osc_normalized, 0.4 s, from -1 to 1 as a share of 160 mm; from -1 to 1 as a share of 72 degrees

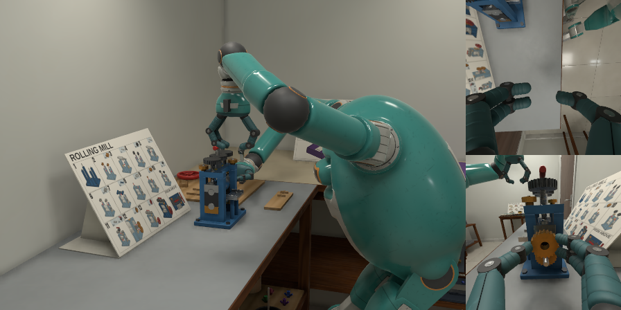R 442 -154 904, 25 97 1, 97 -25 0, 32, tips 0 -24 144, 12 26 146, -12 25 146. L 411 211 1076, 0 1 -100, -93 36 1, 34, tips 0 26 130, 12 -25 130, -12 -25 130. Base. Camera 313 1592 1369, 7 -97 -22, -100 -7 -1

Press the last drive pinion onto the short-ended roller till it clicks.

[0.016, 0.055, -0.003, 0.006, 0.001, -0.007, 0.73, 0.000, 0.000, 0.000, 0.000, 0.000, 0.000, 0.000, 0.000, 0.000, 0.000, 0.000, 0.000, 0.000, 0.000, 0.000, 0.45, 0.000, 0.000, 0.000, 0.000, 0.000, 0.000, 0.000, 0.000, 0.000, 0.000, 0.000, 0.000]
